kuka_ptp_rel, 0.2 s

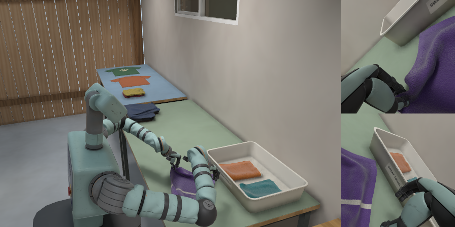R joints 71 34 -54 100 74 -101 87, 545 -33 126, -3 -1 -100, 96 26 -3, 54, tips 13 6 104, 18 73 105, 4 73 105. L joints 56 70 -64 119 59 -86 112, 498 260 40, 0 0 -100, -96 -27 0, 0, tips 12 -25 104, 18 -38 104, 3 -38 105. Torso joints 226. Base. Camera -26 -1000 939, 34 86 -38, 93 -38 -3

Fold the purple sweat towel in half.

R: PTP_REL {A1 -0.61, A2 0.80, A3 0.42, A4 0.16, A5 -0.10, A6 0.93, A7 -0.96}
R: GRIP(54.2)
L: PTP_REL {A1 0.62, A2 -0.99, A3 -0.19, A4 -0.33, A5 0.53, A6 -1.35, A7 0.44}
L: GRIP(0.0)
SET_base({forward -14.3, left 45.9, turn_left -0.10})
